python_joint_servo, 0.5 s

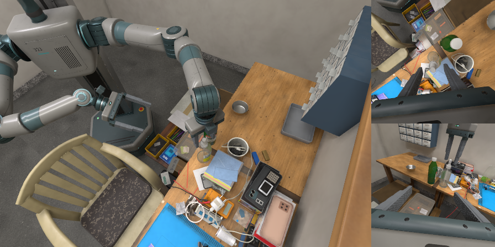R joints 82 -3 -92 105 -150 44 -119, 506 367 195, 31 85 -42, 94 -34 0, 128. L joints 103 54 -98 54 -86 97 -162, 684 598 209, 0 0 -100, -31 95 0, 64. Torso joints 611. Camera 998 509 884, -51 4 -86, 20 98 -7
right.servo_j([1.439, -0.049, -1.605, 1.828, -2.624, 0.777, -2.076])
right.gripper.move(0.128)
left.servo_j([1.804, 0.935, -1.702, 0.949, -1.495, 1.690, -2.820])
left.gripper.move(0.064)
torso.move(0.611)

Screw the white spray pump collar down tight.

left.servo_j([1.909, 0.877, -1.687, 0.839, -1.510, 1.817, -2.873])
left.gripper.move(0.065)
